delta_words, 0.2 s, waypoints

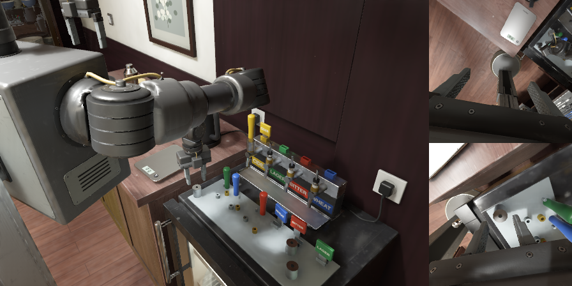R -96 681 858, 0 100 0, 93 0 37, 46. L -386 206 932, 0 100 0, 87 0 -50, 110. Base. Camera 766, -2 53 85, 100 4 0

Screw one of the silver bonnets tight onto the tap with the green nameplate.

R down 9 away 1 tipaway 0 L away 1
